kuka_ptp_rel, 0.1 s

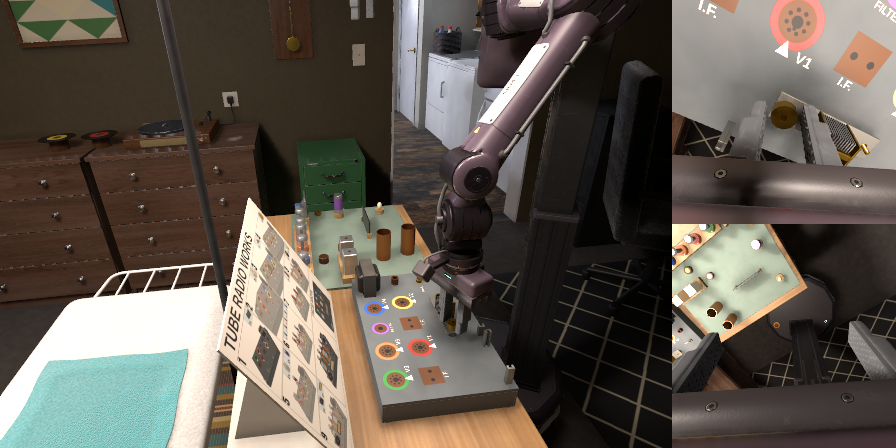R joints 148 -11 -117 70 -78 66 164, 436 88 574, 0 0 -100, 0 -100 0, 110. L joints 78 116 -132 89 -37 6 115, 87 628 78, 0 0 -100, 78 -63 0, 30. Torso joints 936. Base. Camera 41 1250 595, 35 -81 -46, -93 -38 -5

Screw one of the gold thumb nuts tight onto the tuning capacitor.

L: PTP_REL {A1 2.79, A2 1.22, A3 -0.63, A4 -0.17, A5 -1.86, A6 -1.07, A7 10.82}
